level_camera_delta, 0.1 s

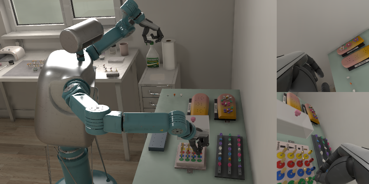R 167 807 1034, 5 100 3, 84 -6 55, 0, tips 15 40 124, 17 52 126, 7 44 69. L 29 543 1617, 0 100 0, -100 0 -9, 7, tips 18 -31 106, 18 -63 108, 7 -43 74. Base. Camera 879, -4 45 89, 100 9 0

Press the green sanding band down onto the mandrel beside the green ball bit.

R500501500t500504499i500496499m500500501 Lt500500500i501500500m500500500 B500500500
